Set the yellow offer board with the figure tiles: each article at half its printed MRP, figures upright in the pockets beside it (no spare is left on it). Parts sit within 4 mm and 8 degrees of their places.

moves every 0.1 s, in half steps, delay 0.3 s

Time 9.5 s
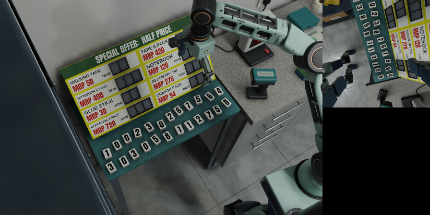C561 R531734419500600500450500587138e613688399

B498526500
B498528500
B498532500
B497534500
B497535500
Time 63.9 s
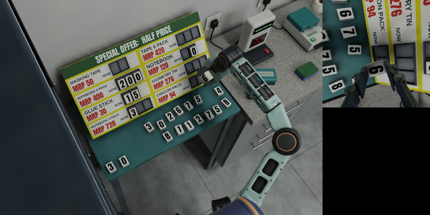C561 R553798458481592534445461574041e611756362

R455480552530506524500
R472498537519502515500
R488506516
hold
R499504502
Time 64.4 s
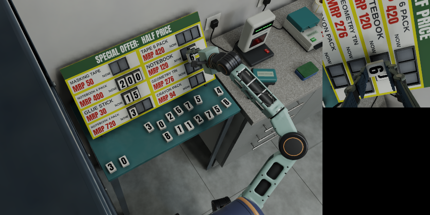C561 R538783472464567565466426558041e615757359

hold
hold
R496506507
R492512514
R491514516
R493512512
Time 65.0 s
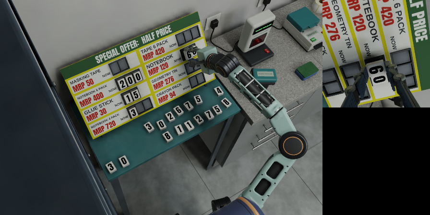C561 R537784474462564567468423556041e616758360

R496508507
R498504503501500503510
R499502502499500502509
R500500500500500500500
hold
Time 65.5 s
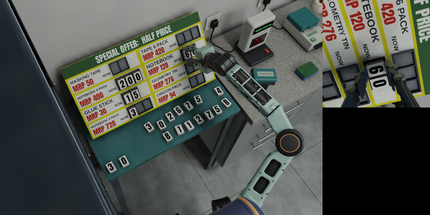C561 R535787478462564566468423556041e614759363

R500500500
hold
hold
hold
hold
R507490488
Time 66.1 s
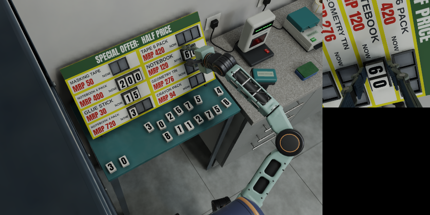C561 R535787478461564567468423556050e614759363

R513480473498500499500
R509486448487500490500
R499508424471498482500e482474488
R486532407463496477500e470476500
R479556399457496471500e457478511
R472572399453496469500
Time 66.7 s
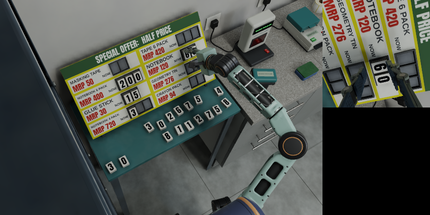C561 R536785470465570562465428560050e615756359

R470578405452496471500
R470584410454494472500
R470588419454494472500
R475586438459496475500e439528555
R481576460468498480500e454534550
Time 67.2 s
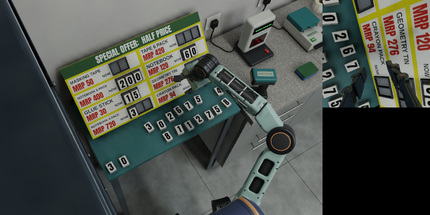C561 R531799446482593532450463579050e604751362

R491552479481498489500
R497524494
R501508498
hold
R500500500
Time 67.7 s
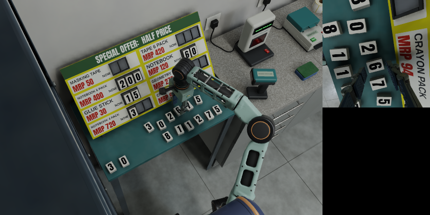C561 R525820431500600500444500583050e591757374

hold
R500500500
R500510500
R501518498
R501522498
R500520500
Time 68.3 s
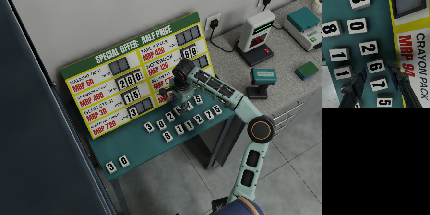C561 R525821431500600500444500583050e591757374

R499512502
R500506500500500500482
R500504500
hold
hold
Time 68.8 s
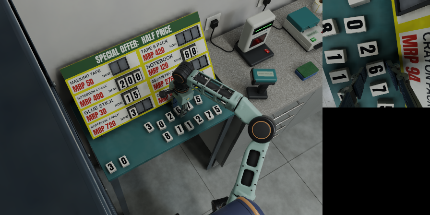C561 R525825431500600500444500583050e592758374

R500480500
R498458499502500501500
R483446490514502508500e514474471
R465450480528504516500
R447454472538504522500
